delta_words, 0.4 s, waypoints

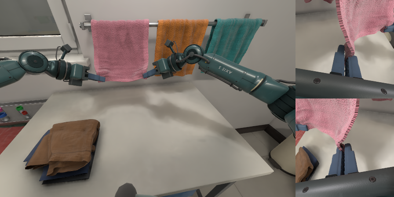R -6 231 478, -79 53 31, 53 34 77, 3. L -198 234 448, 66 53 54, 75 -35 -57, 4. Base. Camera 1188, 0 60 80, 100 0 0

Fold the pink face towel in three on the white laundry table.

R right 11 up 51 near 50 tipnear 16 tipright 2 close 3 L right 6 up 51 near 51 tipnear 16 tipright 3 open 2 B500500500
